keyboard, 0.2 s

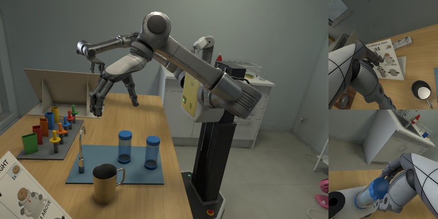R -440 427 1535, 0 100 0, 58 0 82, 49, tips 13 18 134, 26 83 136, 6 83 135, -11 47 60. L -111 236 562, 0 100 0, 75 0 66, 104, tips 9 10 133, 25 -112 135, 6 -113 135, -11 -113 131. Base. Camera 601, 4 39 92, 99 -10 0

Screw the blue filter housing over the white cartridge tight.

R> x15 thumb -1 -6 1 index 0 4 0 middle 0 3 1
